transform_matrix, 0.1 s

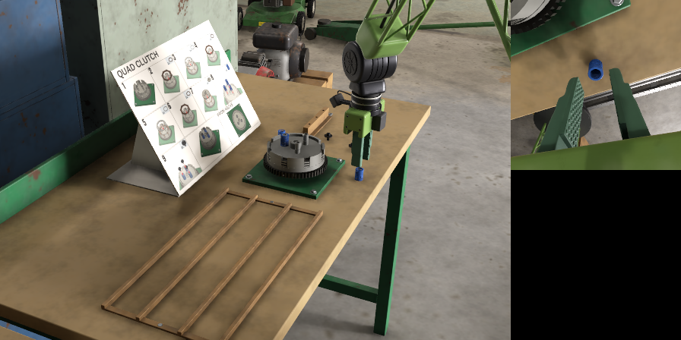R 821 -106 43, 0 0 -100, 46 -89 0, 32. Base. Camera -248 809 765, 76 -45 -47, -51 -86 1
matrix: 0.888 0.459 0.001 0.821 0.459 -0.888 0.002 -0.106 0.002 -0.001 -1.000 0.043; gripper: 0.032
base: 0.000 0.000 0.000

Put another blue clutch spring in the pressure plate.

matrix: 0.888 0.459 0.003 0.821 0.459 -0.888 0.001 -0.105 0.003 0.000 -1.000 0.025
